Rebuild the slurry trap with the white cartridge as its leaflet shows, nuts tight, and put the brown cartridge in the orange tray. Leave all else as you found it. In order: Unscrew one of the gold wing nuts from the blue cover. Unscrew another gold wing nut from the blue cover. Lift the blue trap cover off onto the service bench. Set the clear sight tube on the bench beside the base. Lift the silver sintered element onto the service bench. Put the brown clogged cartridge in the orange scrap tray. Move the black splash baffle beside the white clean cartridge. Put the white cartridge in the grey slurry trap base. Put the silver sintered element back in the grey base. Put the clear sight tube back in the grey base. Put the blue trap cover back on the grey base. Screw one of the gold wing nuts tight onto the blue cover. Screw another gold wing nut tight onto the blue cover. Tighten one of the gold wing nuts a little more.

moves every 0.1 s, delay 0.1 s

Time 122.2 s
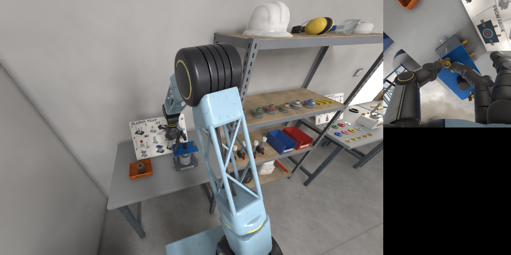C539 R476664404500600500540500591020t500477675i530598674m500521677r470599674e511524319

R507486502500492500500t500496501i500516490m500503501r500516489
R514491505500484500500i500513490r500514490
R520495506500478499500i500509492r500510492
R522497507500475499500i500507494r500506495
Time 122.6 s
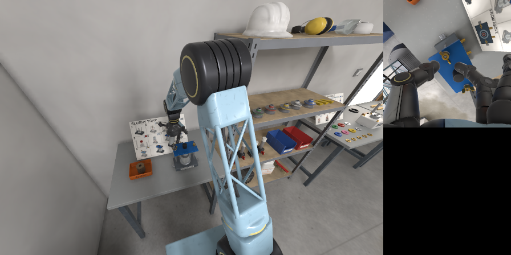C539 R480659406500600500524500597030t500472676i530619661m500526678r470621660e516522318

R523497507500474500500r500502498
R524498507499474500500r500503497
R524500507500475500500r500505496
R523501508500475500500
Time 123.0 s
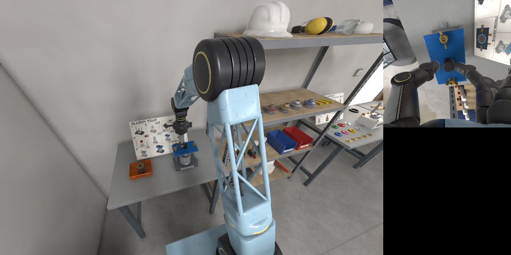C539 R490658409500600500484500599030t500472676i530624657m500526678r470621661e522522320

R523501507500474500500
R524501507500474500500r500501499
R523502507500475499500
R523504507500476499500
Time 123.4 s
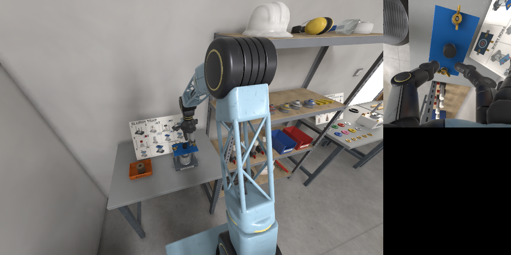C539 R500658412500600500447500585030t500472676i530624657m500526678r470625657e528522322

R520506506500478500500
R514509504500485500500
R507512502500492500500
R503514501
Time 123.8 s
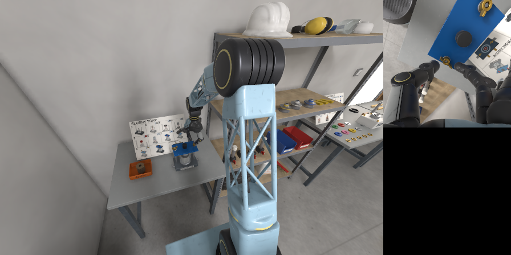C539 R507662414500600500426500567030t500472676i530624657m500526678r470625657e532523325

R501514500
R500508499
R499502500
hold
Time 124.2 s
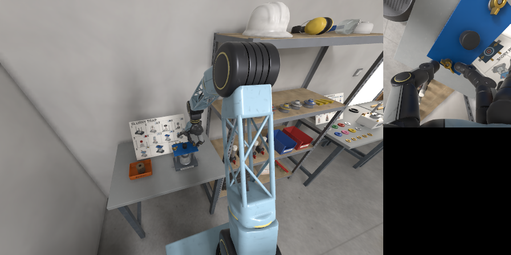C539 R508666414500600500425500566030t500472676i530624657m500526678r470625657e532524327

hold
R500501500t500502500m500498500
R500502500t500505500m500494500
Rt500509500m500491500
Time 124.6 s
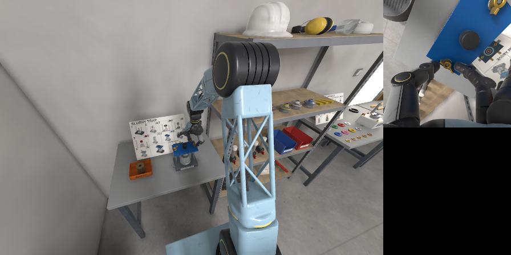C539 R508667414500600500425500566026t500474676i530624657m500524678r470625657e532525327

R500500500500502500500t500507500m500494500
R500500500500517500500t500505500m500494500
R500500500500533500500m500498500
R500500500500540500500t500507497i500498502m500487495r500497503
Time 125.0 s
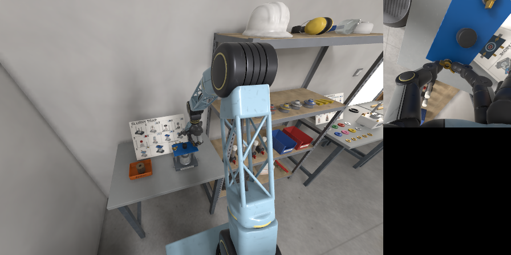C539 R508667414500600500444500583017t500479677i530624657m500519679r470625657e530525327

R500500500500542500500t500516493i500495505m500475488r500493506
R500500500500543500500t500521491i500492506m500468484r500493506
R500500500500542500500t500521491i500492506m500468484r500492506
R500499500500538500500i500492506r500492506
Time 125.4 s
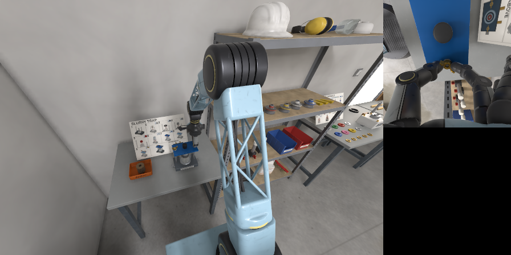C539 R508667414500600500503500600014t500480676i530616664m500518678r470617663e524525326

R500499500500535500500i500492505r500492506
R500499500500530500500i500492505r500492505
R500499500500525500500i500492505r500492505
R500499500500515500500i500492505r500493504
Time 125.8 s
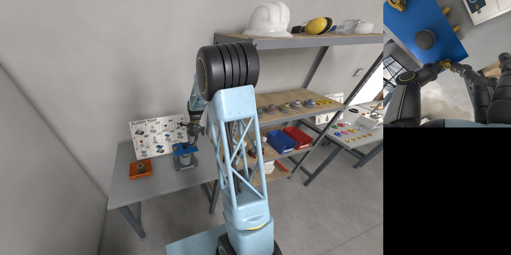C539 R508667414500600500544500590014t500480676i530607670m500518678r470607670e520525325

Ri500492505r500493504
R500499500500503499500i500491504r500494503
hold
R500499500500503500500i500495502r500496502
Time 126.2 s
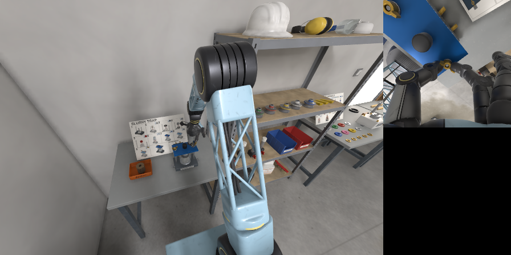C539 R508667414500600500547500588014t500480676i530596675m500518678r470600674e520525325

R500499500500502500500t500515493i500499501m500476489
R500498500500497500500t500505498i500501500m500491497r500501500
R500498500500493500500t500499500i500502499m500501500r500502499
R500498500500495500500
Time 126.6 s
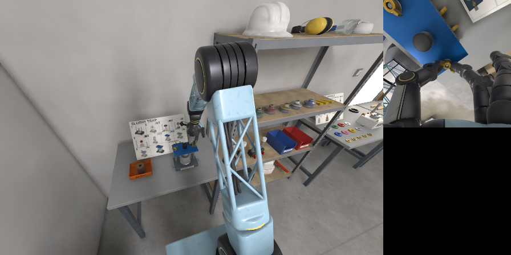C539 R508667414500600500541500591016t500479676i530596675m500518678r470599675e520525325

Rt500499500m500501500
Rt500499500m500501500
R501498500t500497500m500503500
R501490500t500493499i500509495m500507499r500508495
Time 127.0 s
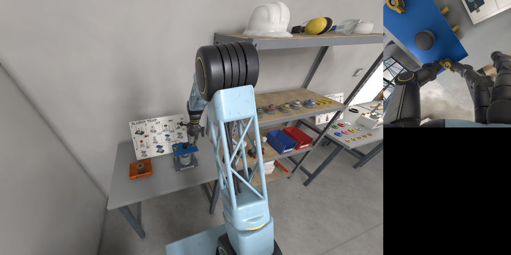C539 R508666414500600500540500592020t500477676i530597675m500521679r470600674e521525325

R499480500500499500500t500489499i500518490m500511499r500516490
R494471498500496500500t500488500i500520488m500511500r500516490
R488468496500491500500t500489500i500516489m500510500r500515490
R482473494499486500500t500489500i500510492m500510500r500510492
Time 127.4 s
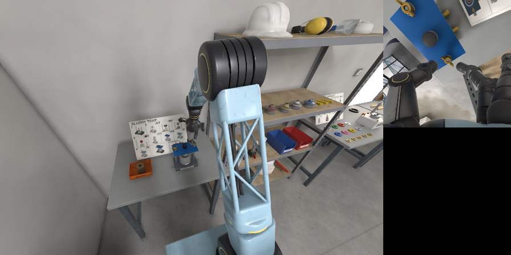C539 R506655413500600501534499594044t500465676i530618663m500533678r470618663e522521318

R477480493499482500500t500489500i500506495m500511500
R474485493500481500500t500490500m500510500r500504497
R476488492500482500500i500502498r500504496
R481489494500486500500r500502498
